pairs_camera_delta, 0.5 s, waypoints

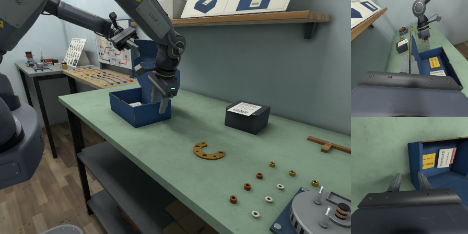R -61 -41 719, -21 76 62, -56 -61 56, 46. L -157 -294 857, 70 55 -47, -70 64 -30, 2. Base. Camera 315, 0 -93 -38

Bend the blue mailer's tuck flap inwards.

R: position x=+0 y=+4 z=+1 rotation rx=-0.5 ry=-0.4 rz=-0.8 grip=-1 | L: position x=-12 y=+21 z=-1 rotation rx=+23.1 ry=+11.7 rz=-28.6 grip=-2 | base forward=+0 left=+0 turn_left=+0.0
